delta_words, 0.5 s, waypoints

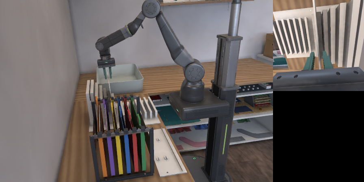R -210 488 1391, 3 100 0, -99 3 -17, 22. Base. Camera 766, -2 40 92, 100 5 0

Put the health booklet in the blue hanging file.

R up 6 away 1 close 22 B500500500
